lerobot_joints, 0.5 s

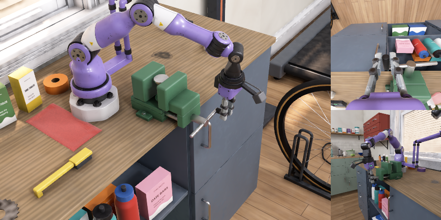R joints -22 50 69 -10 67 -149, 363 169 913, -12 3 -99, 0 -100 -3, 16. Camera 882 -670 1697, -52 59 -61, 77 63 -6
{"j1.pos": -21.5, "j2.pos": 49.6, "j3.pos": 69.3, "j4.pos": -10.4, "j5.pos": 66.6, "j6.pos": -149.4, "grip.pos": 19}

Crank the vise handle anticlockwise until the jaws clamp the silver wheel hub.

{"j1.pos": -11.5, "j2.pos": 58.2, "j3.pos": 71.9, "j4.pos": -11.7, "j5.pos": 60.6, "j6.pos": -165.0, "grip.pos": 12}
